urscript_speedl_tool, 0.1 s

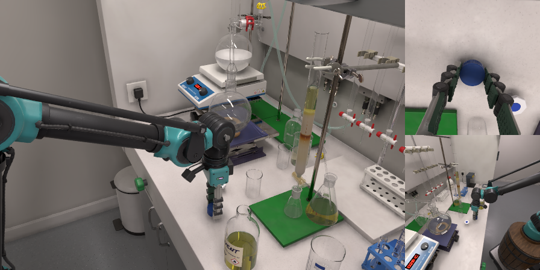R 29 671 697, 0 100 0, -28 0 96, 39. Camera 696, 0 53 85, 100 1 0

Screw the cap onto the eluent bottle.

speedl(in_tool([0.002, -0.046, -0.188, 0.01, 0.03, 0.04]), a=5)
rq_move(190)
